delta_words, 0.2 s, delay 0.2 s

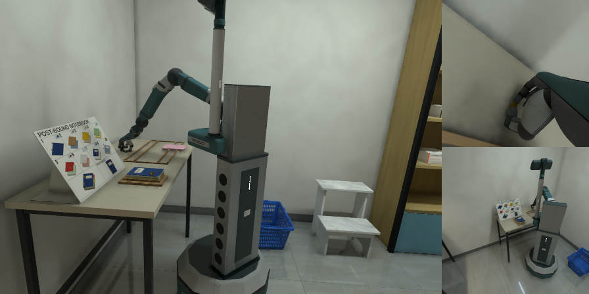R -580 479 1605, 0 100 0, -95 0 30, 3, tips 18 34 106, 18 58 108, 7 44 65. Base. Camera 477, 1 25 97, 100 -6 0

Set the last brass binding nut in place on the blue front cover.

R up 16 near 1 tipaway 0 close 2t500504498i501494497m500501498 B500500500
